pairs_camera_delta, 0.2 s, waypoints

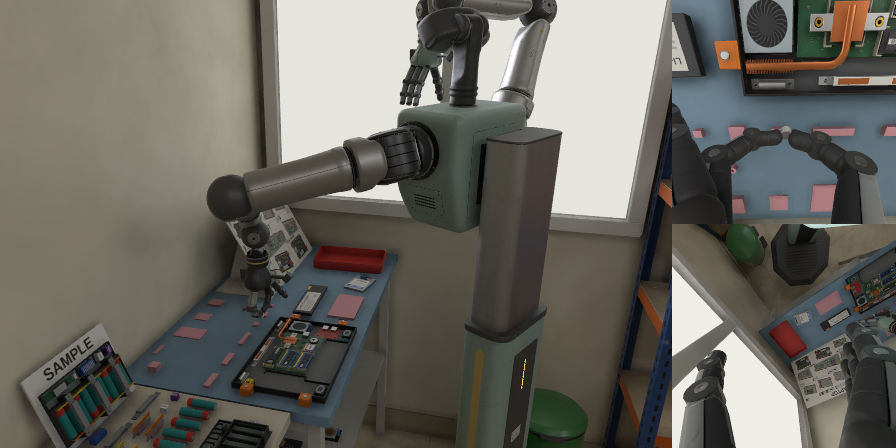R 255 -362 1575, 0 94 33, -70 24 -67, 126, tips 0 -75 145, 23 74 147, 0 74 147, -23 74 147. L -204 248 1521, 4 95 31, -34 30 -89, 5, tips 0 14 130, 23 -104 128, 0 -9 131, -23 -104 128. Base. Camera 790, 0 -94 -34

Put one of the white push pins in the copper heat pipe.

R: position x=+0 y=+0 z=+0 | L: position x=+23 y=+12 z=-31 rotation rx=-1.5 ry=-18.5 rz=-6.2 grip=-5 thumb thumb_x=+0 thumb_y=-15 thumb_z=-12 index index_x=+0 index_y=+0 index_z=+0 middle middle_x=+0 middle_y=+23 middle_z=-18 ring ring_x=+0 ring_y=+0 ring_z=+0 | base forward=+0 left=+0 turn_left=+0.0
